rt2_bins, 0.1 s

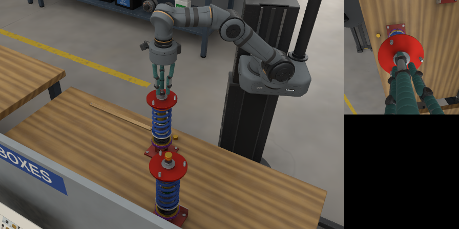R 325 -430 354, 1 -1 -100, 98 22 1, 28. Base. Camera 1411 -310 1159, -76 -5 -65, -9 100 2

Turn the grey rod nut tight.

0 128 128 128 128 128 137 199 128 128 128
